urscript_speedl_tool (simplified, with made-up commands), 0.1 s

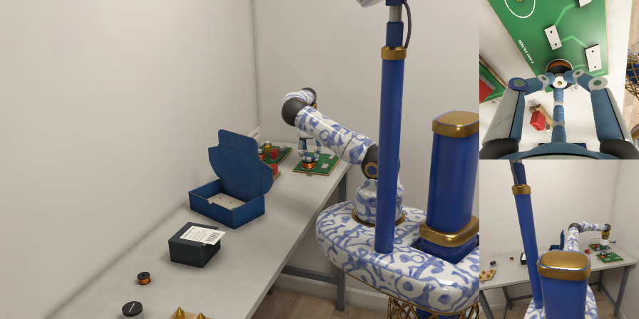R 232 786 1953, 1 100 0, 24 0 -97, 19, tips 0 -17 146, 17 7 146, -16 8 146. Base. Camera 1691, -2 37 93, 100 6 0

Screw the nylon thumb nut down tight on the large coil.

speedl(in_tool([0.000, 0.000, 0.000, -0.01, 0.00, 0.50]), a=5)
rq_move(248)
set_thumb([0.000, 0.000, 0.000])
set_index([0.000, 0.000, 0.000])
set_middle([0.000, 0.000, 0.000])
set_base([0.000, 0.000, 0.00])
